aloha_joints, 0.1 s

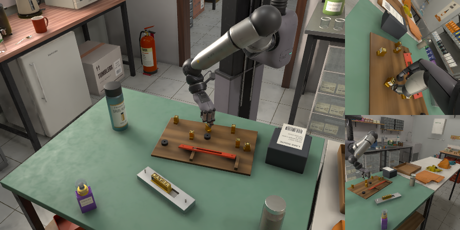R joints 137 31 -93 130 -86 80 30, 128 -465 58, 1 0 -100, 96 -27 1, 15, tips 13 20 105, 12 59 106, 6 37 62, -8 34 55. Torso joints 680. Base. Camera 752 -1101 749, -64 49 -59, 63 77 -5
[2.383, 0.537, -1.627, 2.271, -1.505, 1.392, 0.527, 0.19, 0.013, 0.020, 0.105, 0.012, 0.059, 0.106, 0.006, 0.037, 0.062, -0.008, 0.034, 0.055, 0.680, 0.000, 0.000, 0.000]

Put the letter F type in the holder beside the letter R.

[2.379, 0.578, -1.597, 2.271, -1.492, 1.381, 0.476, 0.19, 0.013, 0.020, 0.105, 0.012, 0.059, 0.106, 0.006, 0.036, 0.063, -0.008, 0.034, 0.055, 0.680, 0.000, 0.000, 0.000]
